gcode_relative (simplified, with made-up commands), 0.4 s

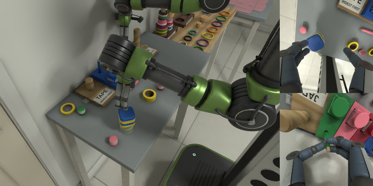R 676 -98 107, 2 5 -100, -51 86 3, 0, tips 0 -10 130, 12 8 131, -12 7 131. L 421 242 153, 0 0 -100, 27 -96 0, 89, tips 0 54 146, 12 -53 147, -12 -51 146. Base. Camera 135 650 689, 35 -59 -72, -84 -53 3

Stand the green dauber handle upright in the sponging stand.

T1 G91 G1 X-0.3 Y-0.1 Z-11.8
T2 G91 G1 X0.0 Y0.0 Z0.0 A0.0 B0.0 C0.0 S53.0
T2 M100 (thumb) 0.0 -14.8 -0.1
T2 M100 (index) 0.0 14.5 -0.2
T2 M100 (middle) 0.0 14.9 -0.2
